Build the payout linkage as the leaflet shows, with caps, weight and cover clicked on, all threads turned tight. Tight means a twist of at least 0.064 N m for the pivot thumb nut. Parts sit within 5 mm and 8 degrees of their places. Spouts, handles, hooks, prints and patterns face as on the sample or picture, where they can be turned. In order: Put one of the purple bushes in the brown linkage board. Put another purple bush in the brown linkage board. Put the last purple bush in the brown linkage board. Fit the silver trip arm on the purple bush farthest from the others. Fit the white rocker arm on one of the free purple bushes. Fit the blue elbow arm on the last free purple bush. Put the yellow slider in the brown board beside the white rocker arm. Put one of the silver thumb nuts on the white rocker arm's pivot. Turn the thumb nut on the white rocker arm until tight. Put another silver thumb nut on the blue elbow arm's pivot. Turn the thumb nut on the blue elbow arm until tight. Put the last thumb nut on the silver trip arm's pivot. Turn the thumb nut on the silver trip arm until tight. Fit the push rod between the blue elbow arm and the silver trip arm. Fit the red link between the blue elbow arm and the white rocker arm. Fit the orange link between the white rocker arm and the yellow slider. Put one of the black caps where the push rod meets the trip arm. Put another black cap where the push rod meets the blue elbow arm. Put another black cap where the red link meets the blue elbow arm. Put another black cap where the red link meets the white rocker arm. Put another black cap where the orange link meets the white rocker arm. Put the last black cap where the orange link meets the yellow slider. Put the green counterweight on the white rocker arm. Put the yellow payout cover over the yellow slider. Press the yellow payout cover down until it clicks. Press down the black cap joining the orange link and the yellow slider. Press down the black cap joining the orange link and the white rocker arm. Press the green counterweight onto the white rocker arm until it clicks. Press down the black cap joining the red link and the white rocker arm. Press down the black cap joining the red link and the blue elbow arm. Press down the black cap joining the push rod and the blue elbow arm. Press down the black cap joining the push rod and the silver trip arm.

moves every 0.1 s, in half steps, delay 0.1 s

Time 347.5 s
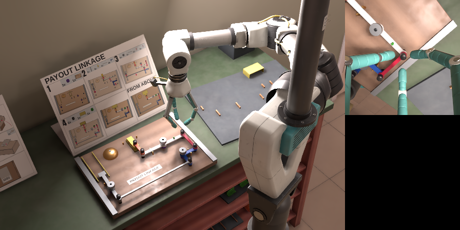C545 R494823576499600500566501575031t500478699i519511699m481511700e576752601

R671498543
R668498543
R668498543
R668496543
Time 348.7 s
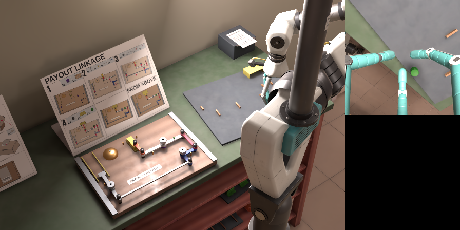C545 R577825599500600500566500575031t500478699i519511699m481511700e650711578

R584552522500498500500
R551552513
R526542505
R510524498
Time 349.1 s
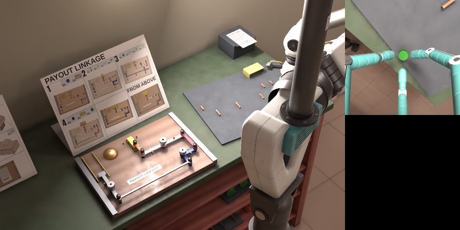C545 R591833603500600500565500576031t500478699i519511699m481511700e655706572

R503510497
hold
hold
hold
hold
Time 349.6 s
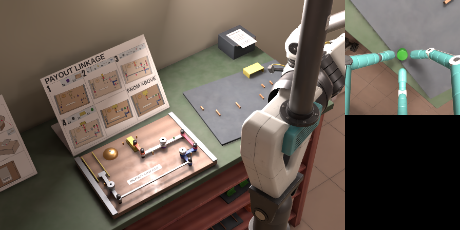C545 R592836603500600500565500576031t500478699i519511699m481511700e654706573

hold
R497498497
hold
hold
R497496497
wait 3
R499510499
R497522497
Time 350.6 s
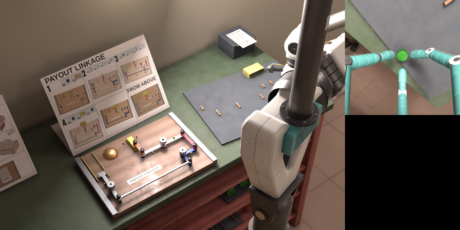C545 R591836603500600500565500576031t500478699i519511699m481511700e654707573

R498530496
R500530497500502500500
R500524497
R500518497
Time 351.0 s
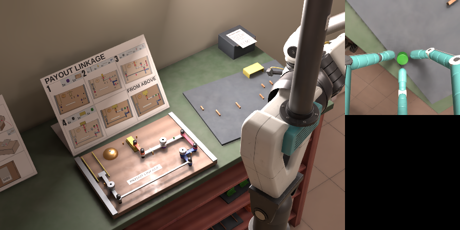C545 R591840603500600500565500576031t500478699i519511699m481511700e653709575

R497510497
R500504497
R500500497
Rt500503500i498499500m503498500
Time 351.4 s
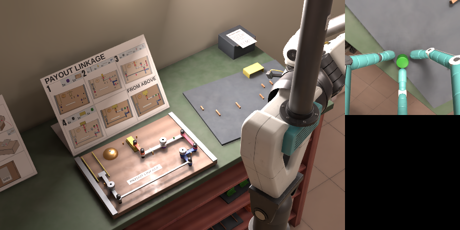C545 R591843603500600500566500575031t500478699i519511699m481511700e652710576

Rt500505500i496498500m505497500
Rt500505500i496498500
Rt500505500i496498500m505497500
Rt500505500i496498500m505497500
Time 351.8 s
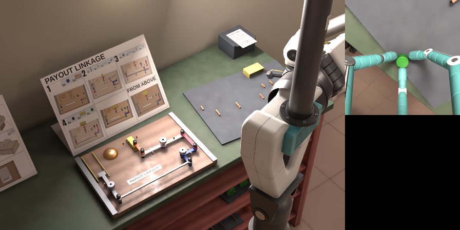C545 R591843603500600500566500575022t500483699i516509699m485508700e652710576

Rt500499500i496498500m501500500
Rt500503499i497498499m505497498
Rt500508498i492495497m510494496
Rt500510497i491495496m512493495
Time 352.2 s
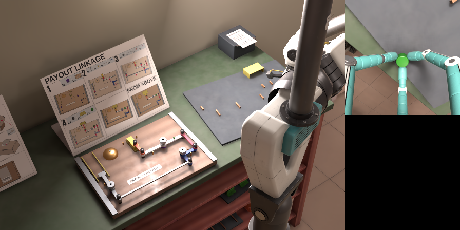C545 R591843603500600500566500575019t500484700i514508700m486508700e652710576

Rt500508497m511493496
Ri491495496
hold
hold
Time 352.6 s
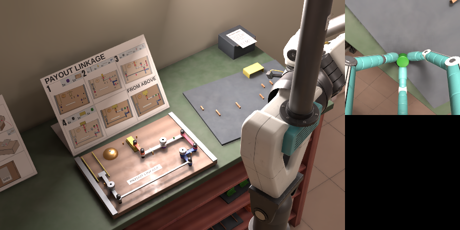C545 R591843603500600500566500575017t500485699i513508699m487508700e652710576

R500478497
R496454496
R483422492500498500500
R458406483500496500500
